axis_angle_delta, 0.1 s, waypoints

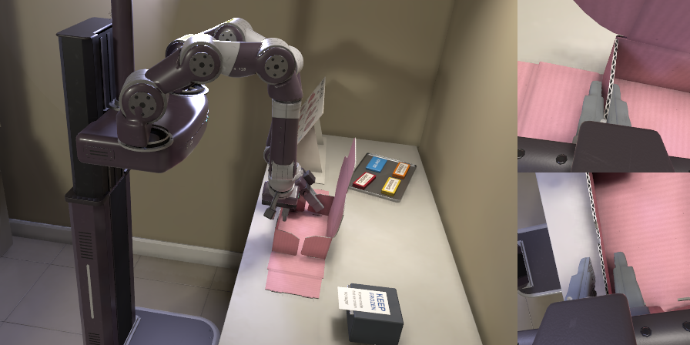R 390 -15 879, 0 43 -90, 100 -2 -1, 24. L 503 136 837, 68 0 -73, 0 -100 0, 7. Base. Camera 443 -1275 1667, -9 88 -46, 99 14 8

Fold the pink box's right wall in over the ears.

right position: 0.0 0.1 -3.1; rotation: 0.07 -0.11 -0.99 1.1
left position: 0.0 0.0 -0.7; rotation: -0.28 -0.96 0.01 0.4; gripper: 0.7
base: 0.0 0.1 0.0
